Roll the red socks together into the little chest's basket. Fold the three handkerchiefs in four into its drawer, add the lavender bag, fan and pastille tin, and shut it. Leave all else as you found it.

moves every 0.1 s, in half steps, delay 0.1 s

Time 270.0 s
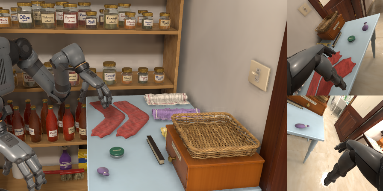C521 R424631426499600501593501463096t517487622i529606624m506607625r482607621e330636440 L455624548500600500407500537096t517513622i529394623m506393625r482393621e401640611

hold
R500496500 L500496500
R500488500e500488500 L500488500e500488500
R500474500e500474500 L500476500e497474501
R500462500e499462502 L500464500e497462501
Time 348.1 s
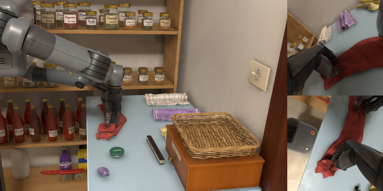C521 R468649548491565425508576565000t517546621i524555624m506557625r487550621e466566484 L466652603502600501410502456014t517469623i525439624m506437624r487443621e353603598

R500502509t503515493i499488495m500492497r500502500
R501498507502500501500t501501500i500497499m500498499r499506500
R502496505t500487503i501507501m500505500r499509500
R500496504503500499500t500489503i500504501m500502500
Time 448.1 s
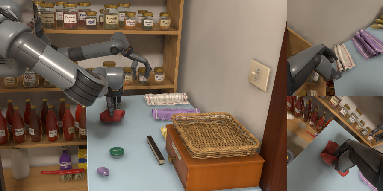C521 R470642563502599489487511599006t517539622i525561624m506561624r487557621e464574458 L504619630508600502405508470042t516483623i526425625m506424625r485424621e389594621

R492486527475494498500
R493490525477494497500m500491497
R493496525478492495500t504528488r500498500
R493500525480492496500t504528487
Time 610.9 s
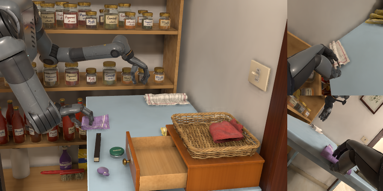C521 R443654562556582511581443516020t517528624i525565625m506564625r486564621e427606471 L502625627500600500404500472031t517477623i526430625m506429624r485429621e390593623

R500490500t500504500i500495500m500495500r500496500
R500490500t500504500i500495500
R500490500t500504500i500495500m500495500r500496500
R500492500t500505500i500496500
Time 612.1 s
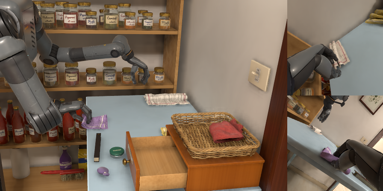C521 R443651562556582511581443516000t517540622i524555624m506555624r487551621e428606471 L502625627500600500404500472031t517477623i526430625m506429624r485429621e390593623

Rm500497499r500499500
Rt501510497
Rm500496499r500499500
Ri499493497
R500498500t502511496r500499500
R504486500i499492497m500496498r500499500
R506472501499498502500
R511458500498496504500
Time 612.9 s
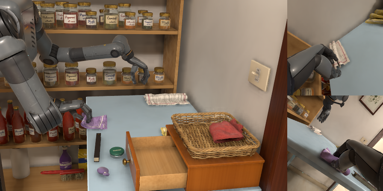C521 R444649562556582511581443516000t517540623i524554625m506554625r487549621e428606470 L502625627500600500404500472031t517477623i526430625m506429624r485429621e390593623

R514448502498496504500e526488490
R519442502499496506500e530486491
R519442502499496508500e527486488
R522442499497496507500e526486485
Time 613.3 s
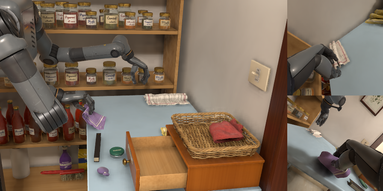C521 R447638562552585512583447519000t517540623i524554625m506554624r487549621e433603468 L502625627500600500404500472031t517477623i526430625m506429624r485429621e390593623

R525444498498492505500
R532448492498488505500
R538448484498482505500
R544446474498478505500
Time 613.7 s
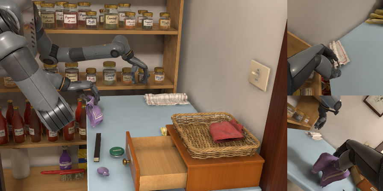C521 R453626561546588514583452527000t517540623i524554625m506554624r487549621e439600464 L502625627500600500404500472031t517477623i526430625m506429624r485429621e390593623

R550448467498474505500e552448427
R555448461497470507500e552434414
R559452456495468506500e542422405
R559458452494468508500e531414400
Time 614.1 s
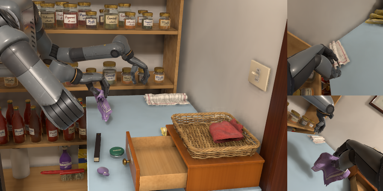C521 R463615554538590521578457545000t517540623i524554625m506554624r487549621e450589448 L502625627500600500404500472031t517477623i526430625m506429624r485429621e390593623

R559464452496468509500e518408401
R557472451497468507500e504408408
R557480451498468504500e494406416
R559486447499466502500e484408427
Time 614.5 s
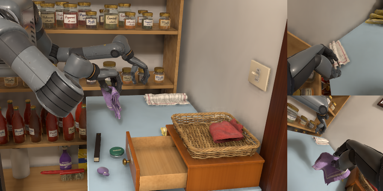C521 R475609543528593526567462564000t517540623i524554625m506554624r487549621e454570427 L502625627500600500404500472031t517477623i526430625m506429624r485429621e390593623

R563488443499464502500
R563490436499464502500
R564490434497462501500
R564490434497462501500
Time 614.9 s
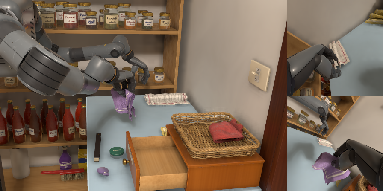C521 R488606531519593531548464580000t516540623i524554625m506554624r487549621e449550413 L502625627500600500404500472031t517477623i526430625m506429624r485429621e390593623

R564490434499462502500
R559492436499464502500
R553492436499466502500
R542494440499468502500
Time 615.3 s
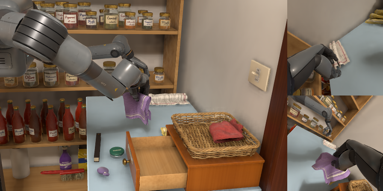C521 R501605517510594534524465590000t516540623i524554625m506554625r487549621e450531412 L502625627500600500404500472031t517477623i526430625m506429624r485429621e390593623

R533500445497470501500
R527508449499472502500
R526514450501472503500
R524522451502474501500
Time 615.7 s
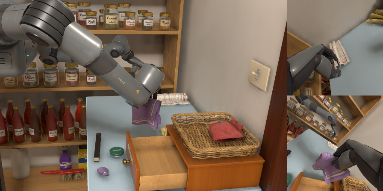C521 R508606505502594535504465593000t516540623i524554625m506554625r487549621e453523416 L502625627500600500404500472031t517477623i526430625m506429624r485429621e390593623

R521528452502474501500
R520530456502476501500
R518530460502478501500
R515530465500482500500
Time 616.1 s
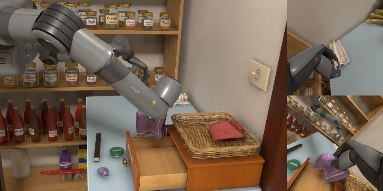C521 R513611495495593537487463592000t516540623i524554625m506554625r487549621e457528420 L502625627500600500404500472031t517477623i526430625m506429624r485429621e390593623

R510528472500486500500
R506520481500490500500
R503514488500494500500
hold
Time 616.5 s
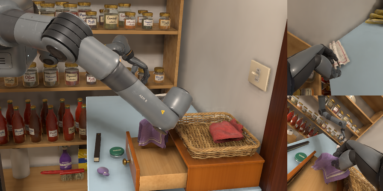C521 R515617490491593537478462590000t516540623i524554625m506554625r487549621e461533424 L502625627500600500404500472031t517477623i526430625m506429624r485429621e390593623

hold
hold
hold
hold
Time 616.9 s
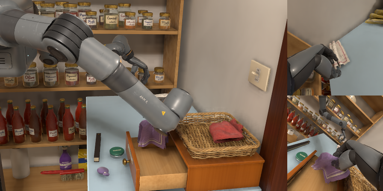C521 R515617489491593536478463590000t516540623i524554625m506554625r487549621e461534424 L502625627500600500404500472031t517477623i526430625m506429624r485429621e390593623

hold
R499502502
R498510510
R496520518
R497530523502498501500
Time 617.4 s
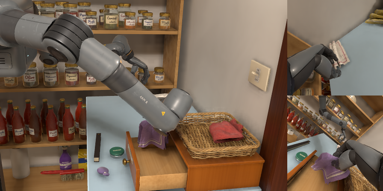C521 R515618490491593536478463590000t516540623i524554625m506554625r487549621e462534424 L502625627500600500404500472031t517477623i526430625m506429624r485429621e390593623

R497536523
R497536516502500501500
R498532505503502499500
R500530496503500499500
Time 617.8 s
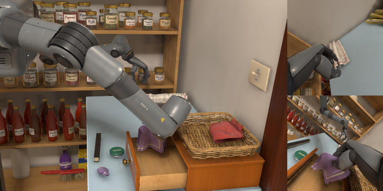C521 R514625495490592537477461589000t516540623i524554625m506554625r487549621e464539427 L502625627500600500404500472031t517477623i526430625m506429624r485429621e390593623

R502528490502500501500
R504526486502500501500
R502528486502500501500
R503528484503500499500
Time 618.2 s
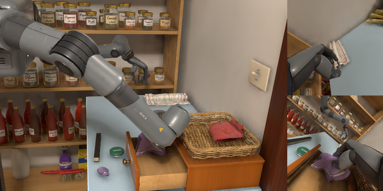C521 R514631493490592539477460589000t516540623i524554625m506554625r487549621e464545429 L502625627500600500404500472031t517477623i526430625m506429624r485429621e390593623

R504528480503500499500
R504528480502500501500
R503528479
R503526479
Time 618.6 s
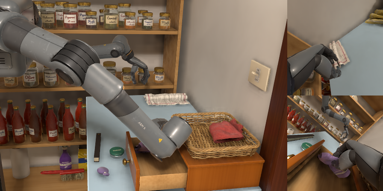C521 R515638489490591541477458588000t516540623i524554625m506554625r487549621e464550431 L502625627500600500404500472031t517477623i526430625m506429624r485429621e390593623

R504524480
R504526482
R504524482
R503520484
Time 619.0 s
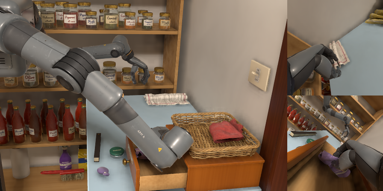C521 R516643485489591541478458588000t516540623i524554625m506554625r487549621e464556433 L502625627500600500404500472031t517477623i526430625m506429624r485429621e390593623

R503514488
hold
hold
hold
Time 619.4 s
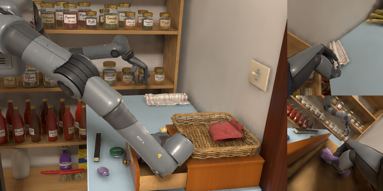C521 R517647482489591541478458588000t516540623i524554625m506554625r487549621e463559434 L502625627500600500404500472031t517477623i526430625m506429624r485429621e390593623

hold
hold
R501500498
hold
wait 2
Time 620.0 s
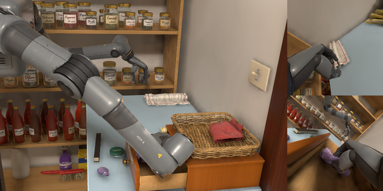C521 R517646482490591541478458588000t516540623i524554625m506554625r487549621e463559434 L502625627500600500404500472031t517477623i526430625m506429624r485429621e390593623

R500500500498500499500t502509497i499493497
R501500498495500498500t501504499i500498499m500500499r500504500
R501500498490500498500t501496501i500504500m500504500r499507500
R501502498488500497500r499510500
R501502498486500496500t501490501i501508500m500508500r499510500
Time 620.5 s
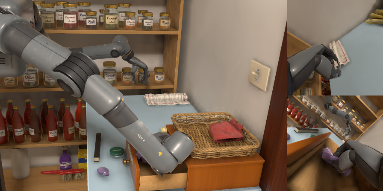C521 R517647482490592537477462590000t516540623i524555625m506555624r487552621e464558434 L502625627500600500404500472031t517477623i526430625m506429624r485429621e390593623

R501500498486500496500t500495500i500503500m500503500r500505500e506472496
R499502497486500496500t500493500i501506500m500506500r499506500
R501502498488500497500t500498500i500502500m500502500r500503500
R502502496488500497500t500495500i500505500m500505500r499506500
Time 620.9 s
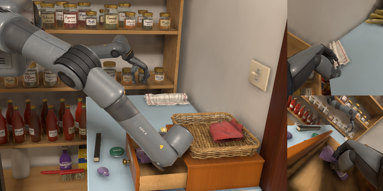C521 R517647481493596528476472593012t517532623i525561625m506561624r486561621e465552433 L502625627500600500404500472031t517477623i526430625m506429624r485429621e390593623

R502500496488500497500t500498500i500502500m500502500r500503500
R500500496490500498500t500494500i501505500m500505500r500505500
R499500497492500499500t500498500i500502500m500502500r500502500
R501502498490500498500t500494500i501506500m500506500r500505500
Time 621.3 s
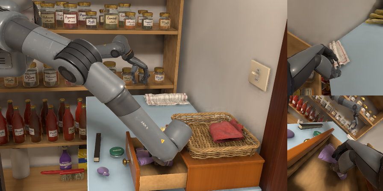C521 R517648480495598520476480595021t517528623i525565625m506565624r486566621e465549432 L502625627500600500404500472031t517477623i526430625m506429624r485429621e390593623

R502500496490500498500t500498500i500502500m500502500r500502500
R502500496492500499500t500494500i501506500m500506500r499506500
R500502496494500499500t500498500i500502500m500502500r500502500
R500500496495500498500t500494500i501506500m500506500r499506500
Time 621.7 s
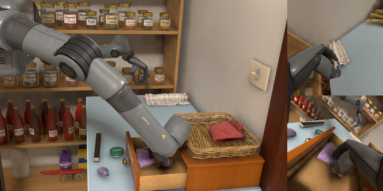C521 R518648479496599513475487596030t517524623i526570625m506570624r485570621e466547432 L502625627500600500404500472031t517477623i526430625m506429624r485429621e390593623

R502498496496500498500t500498500i500502500m500502500r500502500 Lt500501500i500499500m500499500r500499500
R501494498t500495500i500504500m500504500r500504500 L501500498
R501488498 L502500495t500503500i500497500m500498500r500497500
R499472497 L507500485500502500500m500498500r500498500
